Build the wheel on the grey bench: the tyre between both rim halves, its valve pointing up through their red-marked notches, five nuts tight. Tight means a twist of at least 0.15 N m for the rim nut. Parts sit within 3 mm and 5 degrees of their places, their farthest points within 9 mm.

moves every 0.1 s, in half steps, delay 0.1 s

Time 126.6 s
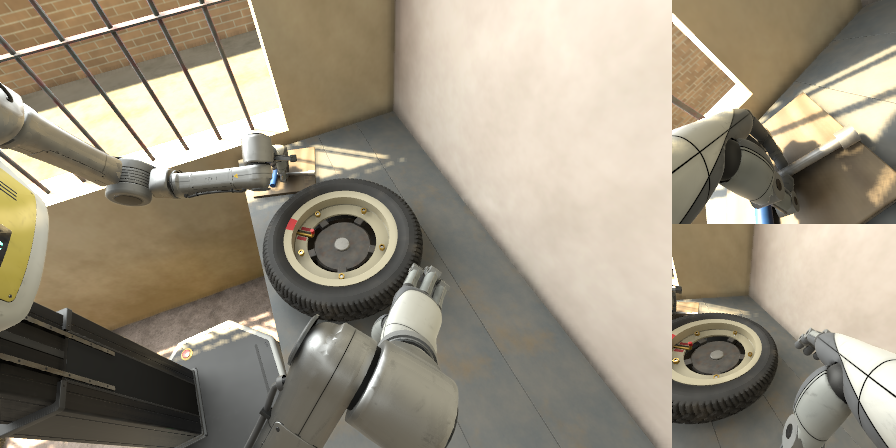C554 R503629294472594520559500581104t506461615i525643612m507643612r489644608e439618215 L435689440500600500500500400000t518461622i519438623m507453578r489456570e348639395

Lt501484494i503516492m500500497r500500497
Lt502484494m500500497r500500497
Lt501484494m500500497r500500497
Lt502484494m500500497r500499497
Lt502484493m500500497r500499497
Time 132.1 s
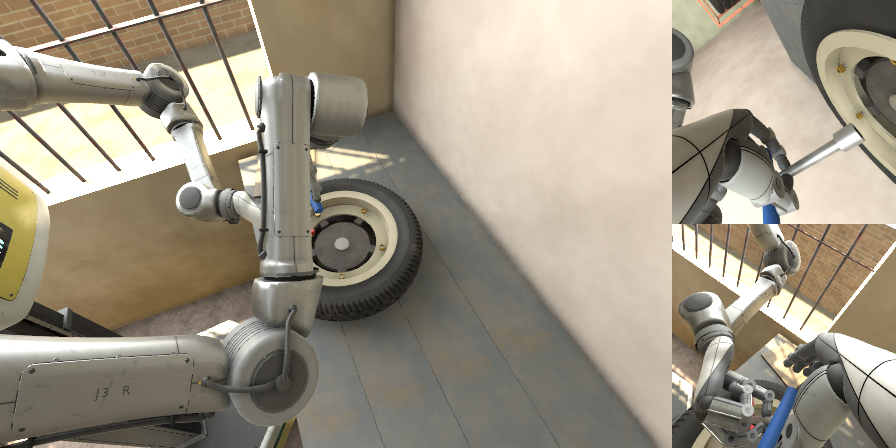C554 R466616363485598491450500587104t509488631i525614633m507616634r489618629e464603272 L467634363588504548452500588000t518460622i522439624m507452568r489453560e376603435

Lt509484493
Lt509484493
R498498496m500501500 L497496497t509484493
R500498494 Lt509484493
L498498496t509484493
L498498496t509484493
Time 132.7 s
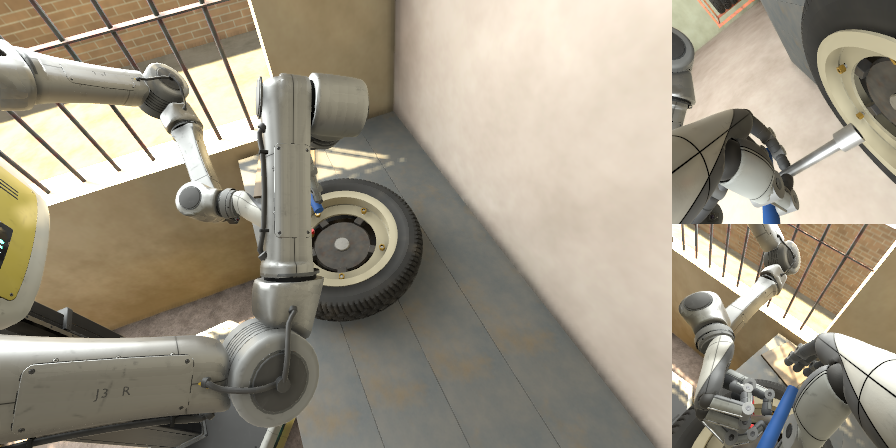C554 R466616363485598491450500587104t508486631i525617633m507617633r489618629e464603272 L467634363588504548452500588000t518460622i522439624m507452568r489453560e376604435

Lt509484493
Lt509484493
R503502494504502504500 Lt509484493
R512508490512508514500 Lt509484493
R518514487515512519500 Lt509484493
R514520485515510519500 Lt509484493
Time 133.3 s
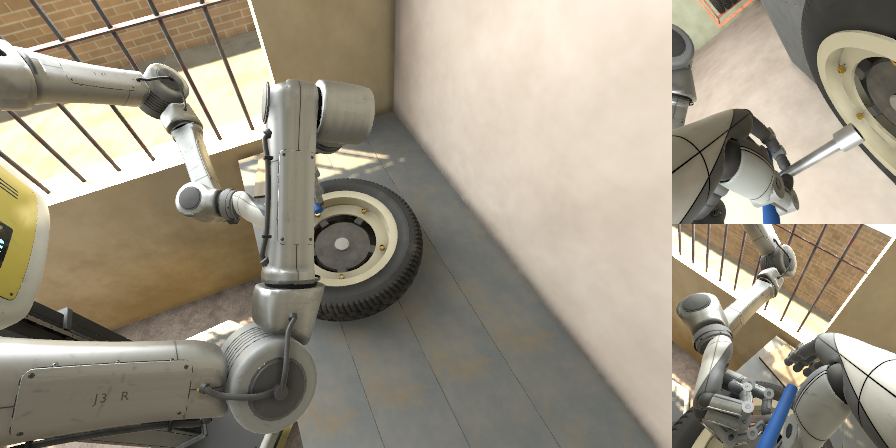C554 R468618362476597499455490589104t508486631i525617633m507617633r489618629e462607268 L467634363588504548452500588000t518460622i522439624m507452568r489453560e376604435

R508522488512508514500 Lt509484493
R498524496e483522498 Lt509484493
R492520500 Lt509484493
R492508500 Lt509484493
R496500499 Lt509484493
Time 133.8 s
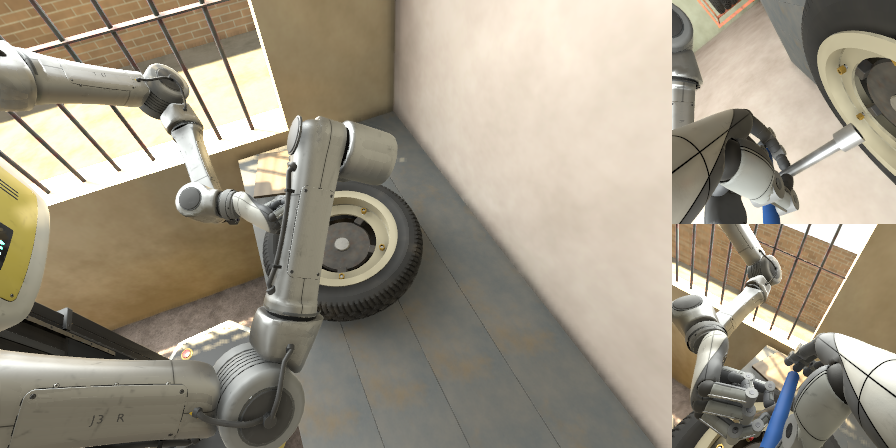C554 R469623361470595505459482589104t508486631i525617633m507617633r489618629e458612266 L467634363588504548452500588000t518460622i522439624m507452568r489453560e376604435

Lt509484493
Rt500504502i500495502m500496502r500496502 Lt509484493
Rt501507503i500492503m500493502r500492502 Lt509484493
Rt501510502i500490502m500490501r500490502 Lt509484493
Rt502510501i500490501m500490500r500490500 Lt509484493
